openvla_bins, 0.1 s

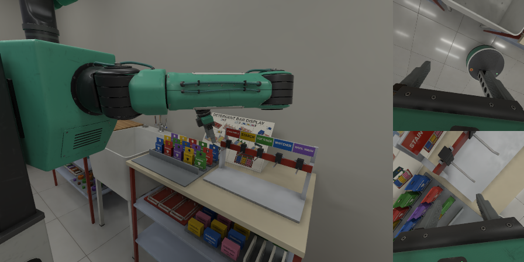R 72 33 875, 28 90 34, 22 29 -93, 70. L -757 -229 1020, -5 96 27, 92 15 -35, 110. Base. Camera 481, 6 -96 -28

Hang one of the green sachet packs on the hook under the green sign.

113 135 129 136 99 110 163 128 128 128 128 128 128 255 128 128 128
